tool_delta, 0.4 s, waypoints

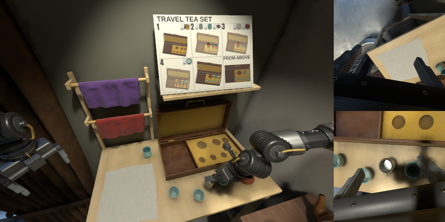R 232 574 305, -28 90 33, 86 8 50, 110. L -405 419 219, -1 100 0, 45 0 89, 110. Base. Head -14 35. Camera 680, 0 58 81, 100 0 0

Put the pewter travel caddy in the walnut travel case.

R486504502495493488500 L500500500
